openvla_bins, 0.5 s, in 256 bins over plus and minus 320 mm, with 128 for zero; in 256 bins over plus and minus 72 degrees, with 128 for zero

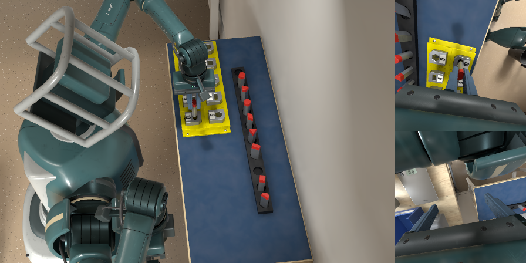R -87 235 1219, 0 58 81, -11 -81 58, 110. L -9 -78 1733, 0 59 81, -99 8 -6, 13. Base. Camera 1429, -1 -59 -81

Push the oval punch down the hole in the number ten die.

128 128 128 128 128 128 255 129 131 131 128 128 128 17 128 128 128
